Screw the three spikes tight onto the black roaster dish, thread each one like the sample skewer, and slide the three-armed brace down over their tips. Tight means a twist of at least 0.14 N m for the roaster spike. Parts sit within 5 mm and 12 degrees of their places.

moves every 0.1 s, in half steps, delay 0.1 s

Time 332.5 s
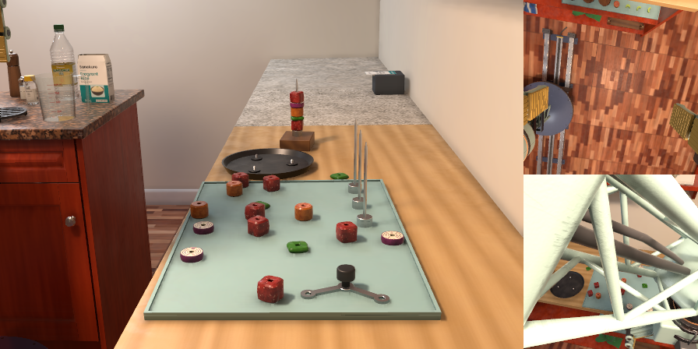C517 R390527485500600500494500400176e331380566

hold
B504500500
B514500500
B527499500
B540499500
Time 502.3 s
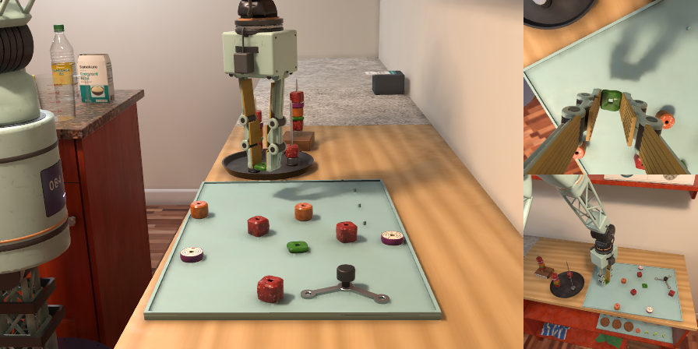C517 R499578547500600498582499442032e434400575

R522436588505476502500
R522436588505474502500
R525438589504474503500
R527442592503474501500
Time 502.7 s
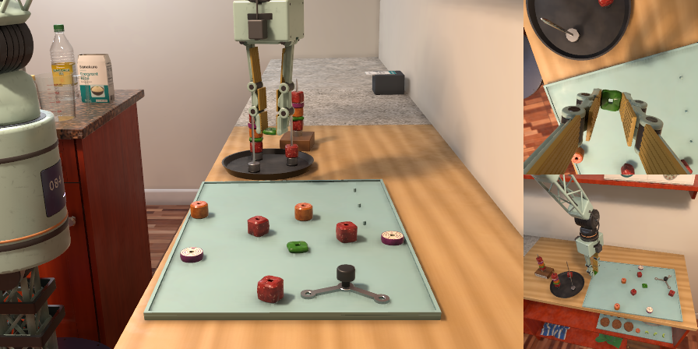C517 R504565565500600499591499458032e429393588

R527452597503474501500
R527466601504472500500
R527478606504472500500
R529492605504474500500
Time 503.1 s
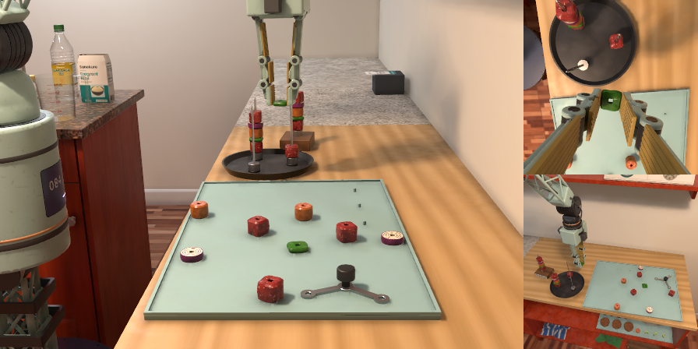C517 R509556585500600498597499477032e425389600

R528500603504476500500
R523504585504480500500
R515506562504484500500
R508504532
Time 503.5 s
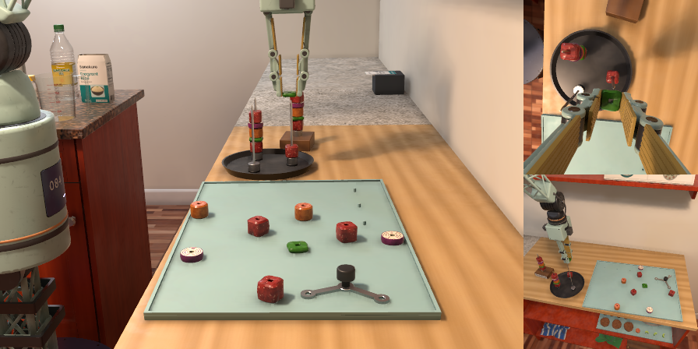C517 R514555605500600498600500493032e428390610

hold
hold
hold
hold
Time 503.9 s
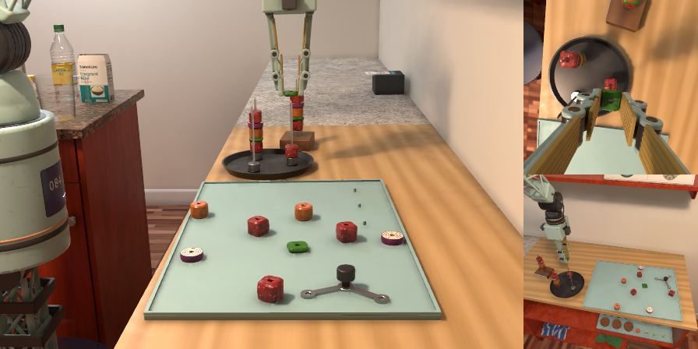C517 R515555607500600500600500495032e428390611

hold
R500516500
R500530500
R502544499
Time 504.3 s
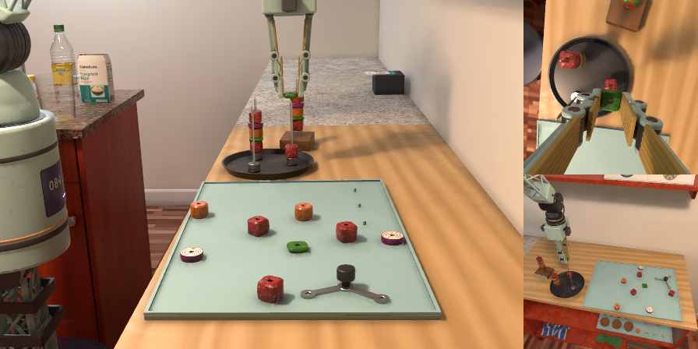C517 R515557607500600500600500495032e429390611

R502548499
R500564500
R500580500
R500584500
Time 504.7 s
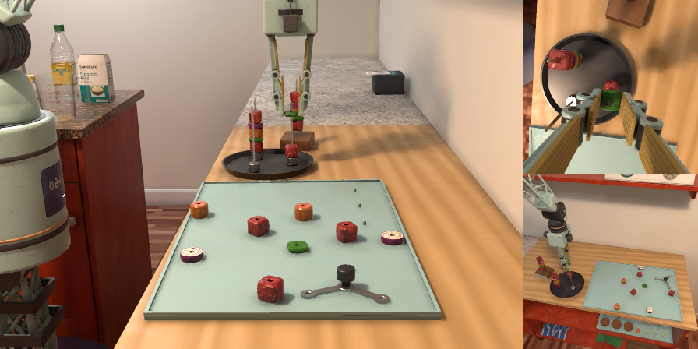C517 R515569607499600500600501495032e436395611

R500578500
R500558500
R500536500499500498517
R498516501
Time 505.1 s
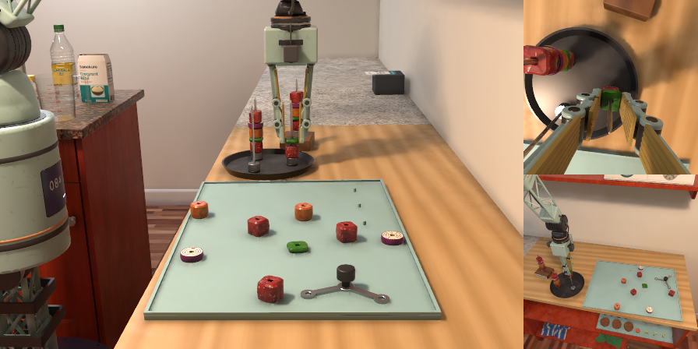C517 R515584607500600500600500495032e446403610

hold
hold
hold
hold
R502474499500502500500
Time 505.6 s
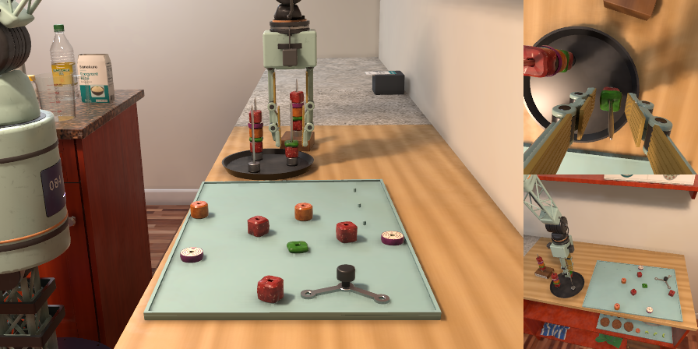C517 R515585607500600500600500495049e447404611

R502444499500506500500
R499412498500516500500
R498398501501524502500
R498390501501530502500
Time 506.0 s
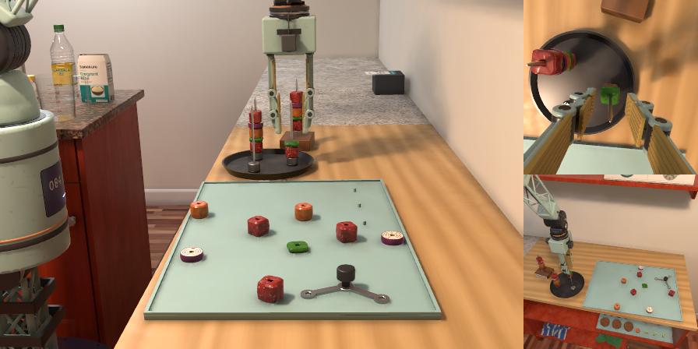C517 R515575607501600500599499490049e440398611

R500396496501530502500
R500428475499532503500
R500462450499534503500
R502502424501534502500
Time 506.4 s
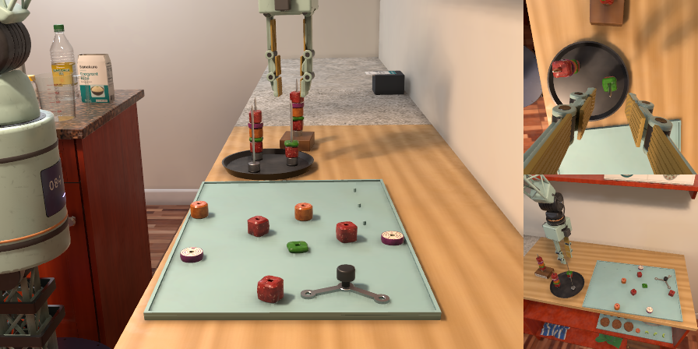C517 R515554605501600500595499468049e428390611

R502528402501532502500
R501544393501530502500
R501544393498530501500
R500542394497532499500
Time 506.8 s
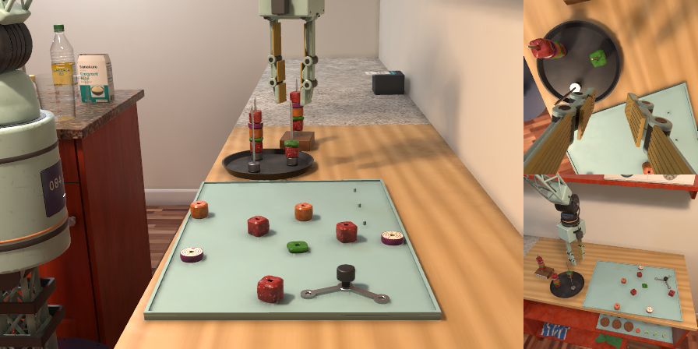C517 R515558586500600501585501447049e431392600

R500544394497532499500
R500544394497532499500
R502544394496530500500
R502544394496532500500
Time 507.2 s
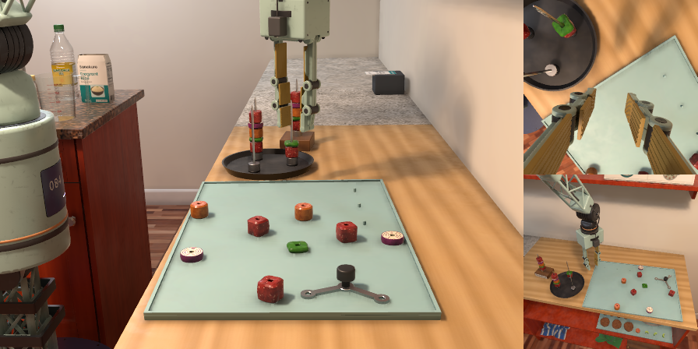C517 R515567564500600502570502429049e436398587

R502544394495532498500
R500544394495532498500
R500542394495530498500
R500544394497530499500
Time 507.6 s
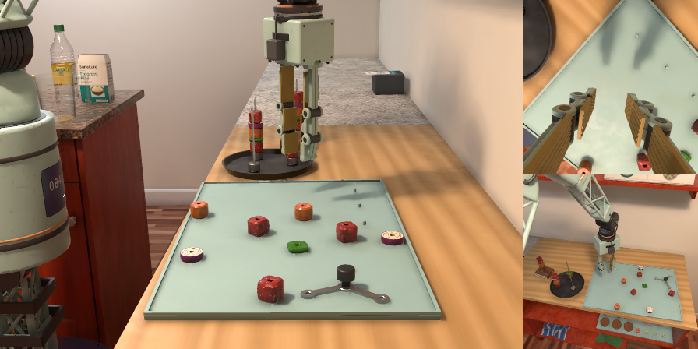C517 R516576542500600502552502415049e441406573

R502540397497530499500
R500534416496526500500
R500526441495518498500
R502512470495510498500
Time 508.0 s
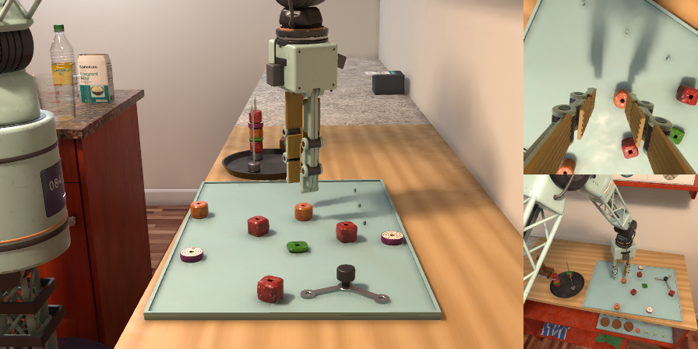C517 R516584522499600502533503406049e444415560

hold
hold
R498500501
R500504500
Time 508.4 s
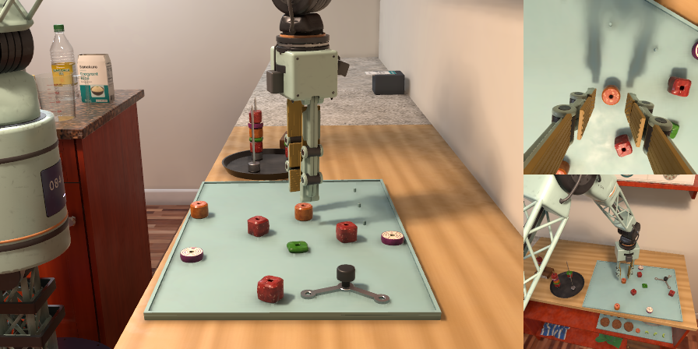C517 R516585518500600501529501404049e445416558

R500520500
R501538502
R501548502
R500542500
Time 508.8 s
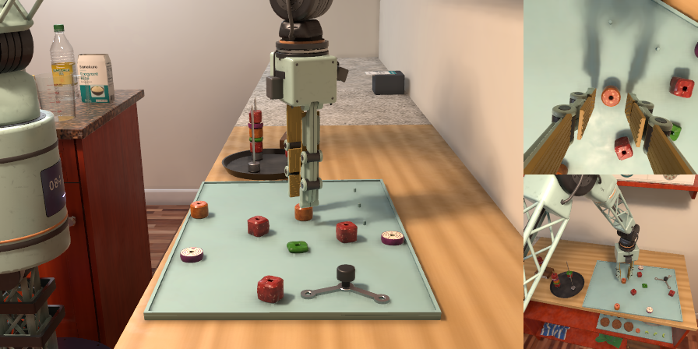C517 R516590518499600500529500404049e447418557

R500526500
hold
hold
R500498500499500498480
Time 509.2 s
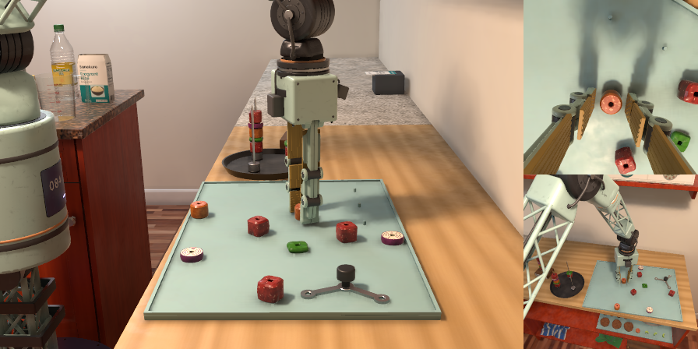C517 R516596518499600500529500404049e449421556

hold
hold
hold
hold
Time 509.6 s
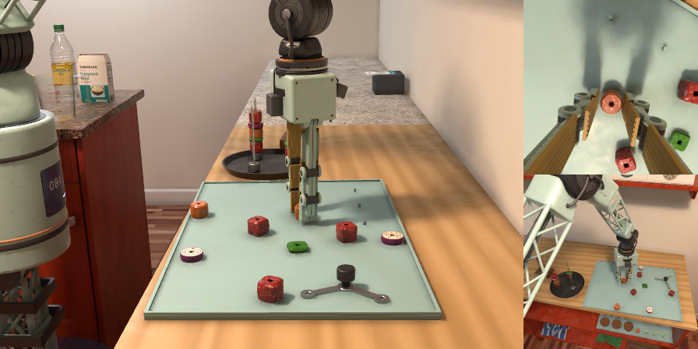C517 R516595518500600500529500404032e449421556

hold
R502500499500500500496
hold
hold
hold
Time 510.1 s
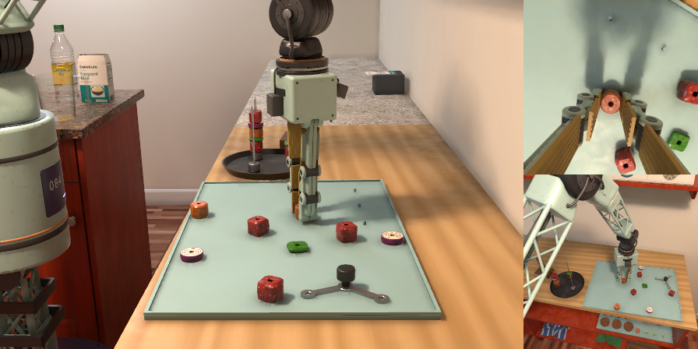C517 R516595518500600500529500404031e449421556

R498476505
R499452514
R498436542
R499440571
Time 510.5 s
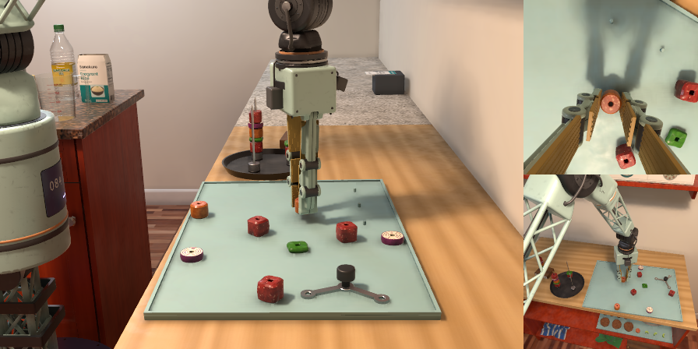C517 R516591519501600500529499404031e447418558

R499442591
R499444596
R499450596
R497452597
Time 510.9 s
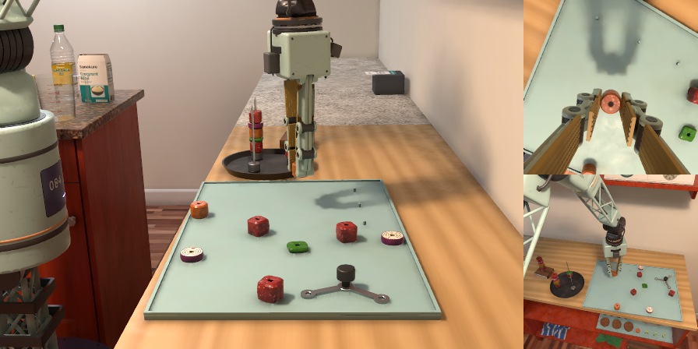C517 R516578536501600498529498404031e442407571

R500452598
R500452598
R497450597
R497450597
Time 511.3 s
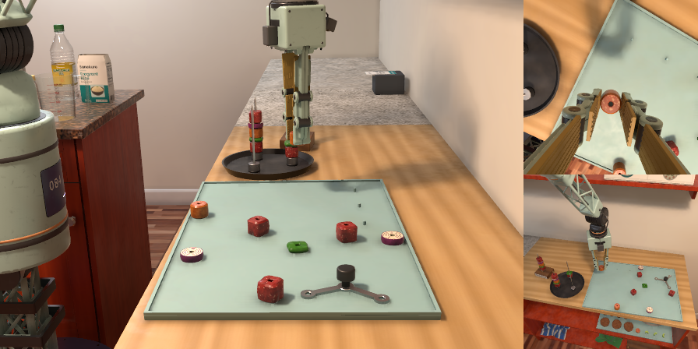C517 R515568556501600498529498404031e436399584

R498452598
R499458600
R500464602
R500472606
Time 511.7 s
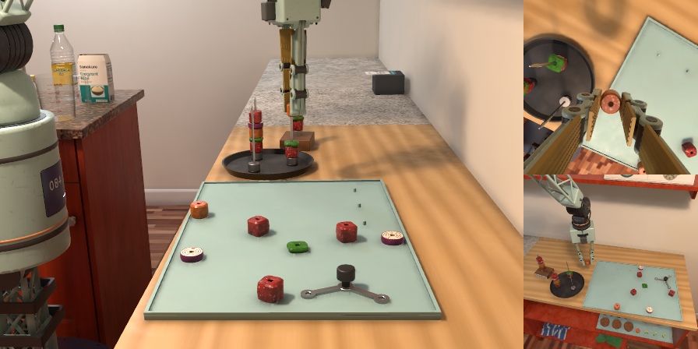C517 R515558577501600498529498404031e430393597

R499484607
R498492603
R500502584
R501504561
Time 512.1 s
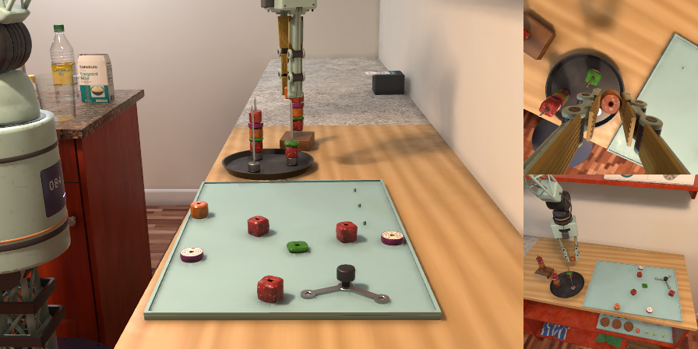C517 R515554598501600498529498404031e427390608

R499504532
hold
R500502500
hold
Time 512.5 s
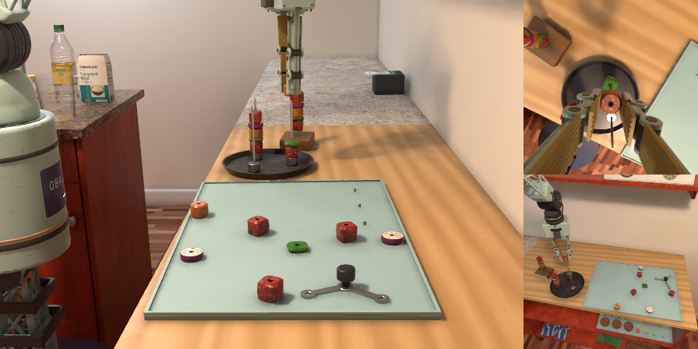C517 R514554607500600499529499404031e428390612

hold
hold
R502514499
R502528499
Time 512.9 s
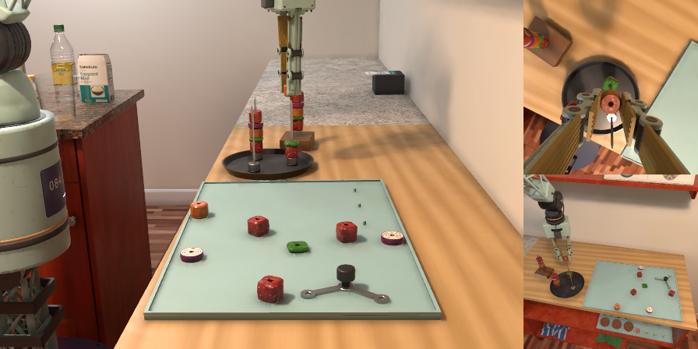C517 R515555607500600500529500404031e428390611

R500542500
R498546501
R500560500
R500576500
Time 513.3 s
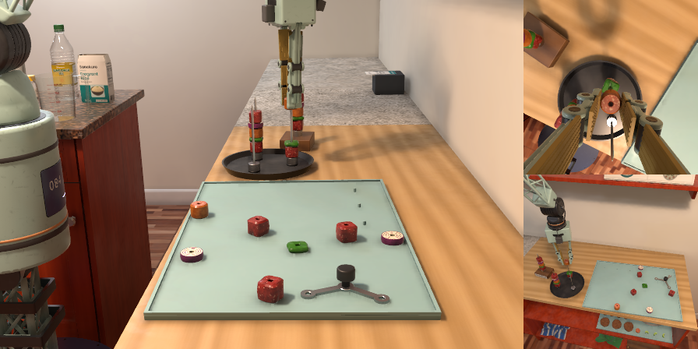C517 R515563607500600500529500404031e433393611

R500578500
R500568500
R500548500
R500532500499500498517
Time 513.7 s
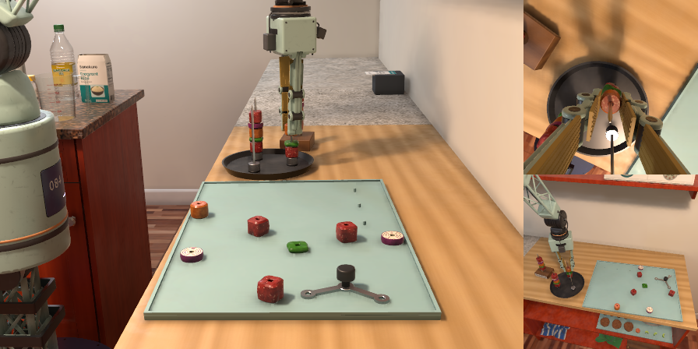C517 R515579607499600500529500404031e443400611

R500514500
R500506500
hold
hold
